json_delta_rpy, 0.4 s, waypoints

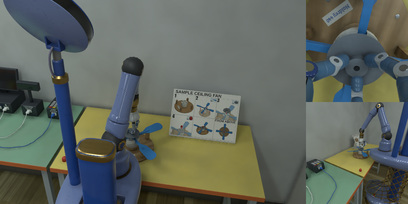R 395 -8 130, 0 1 -100, 88 47 1, 26, tips 0 -21 147, 17 10 147, -19 11 146. Base. Camera -931 -302 1210, 83 11 -54, 16 -99 4

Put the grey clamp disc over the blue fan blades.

{"arm": {"position": {"x": 0.0, "y": 0.0, "z": -10.0}, "grip": 0.08, "thumb": {"thumb_x": 0.0, "thumb_y": 10.3, "thumb_z": -4.2}, "index": {"index_x": -13.0, "index_y": -8.0, "index_z": -6.0}, "middle": {"middle_x": 11.4, "middle_y": -7.0, "middle_z": -5.3}}, "base": {"forward": 0.0, "left": 0.1, "turn_left": 0.0}}
